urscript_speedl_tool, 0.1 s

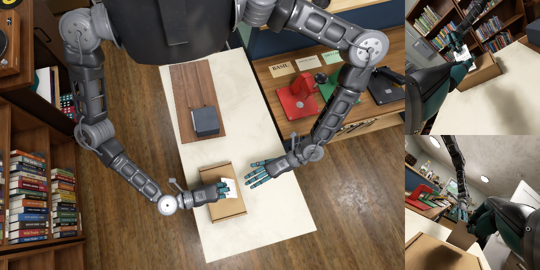R 65 897 109, 69 69 19, 69 -72 11, 0, tips 15 42 123, 24 51 125, 5 51 123, -10 43 56. L 240 973 183, -23 97 -11, 86 25 44, 30, tips 56 -104 74, 27 -145 95, 4 -153 102, -17 -142 102. Camera 1065, -2 94 34, 100 2 0

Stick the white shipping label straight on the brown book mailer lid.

speedl(in_tool([0.001, -0.074, 0.027, 0.02, 0.23, -0.22]), a=5) # right
rq_move(255) # right
set_thumb([0.000, 0.000, 0.000]) # right
set_index([0.000, 0.000, 0.000]) # right
set_middle([0.000, 0.000, 0.000]) # right
set_ring([0.000, 0.000, 0.000]) # right
speedl(in_tool([0.009, -0.042, 0.056, 0.00, 0.00, 0.00]), a=5) # left
rq_move(174) # left
set_thumb([0.000, 0.000, 0.000]) # left
set_index([0.000, 0.000, 0.000]) # left
set_middle([0.000, 0.000, 0.000]) # left
set_ring([0.000, 0.000, 0.000]) # left
